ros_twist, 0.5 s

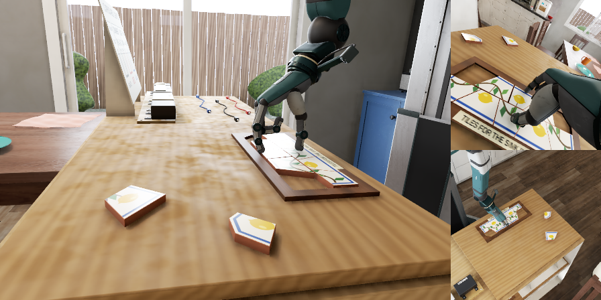R 474 150 42, -2 28 -96, 100 -9 -4, 38, tips 15 11 124, 15 83 125, 7 44 74. Camera 726 674 203, -26 -92 -29, -96 26 3

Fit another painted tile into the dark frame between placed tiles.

twist: {linear: {x: 0.030, y: 0.028, z: 0.028}, angular: {x: -0.05, y: -0.03, z: 0.10}}
gripper: {position: 0.040}
thumb: {thumb_x: 0.000, thumb_y: -0.004, thumb_z: 0.000}
index: {index_x: 0.000, index_y: 0.005, index_z: 0.000}
middle: {middle_x: 0.000, middle_y: 0.000, middle_z: 0.000}
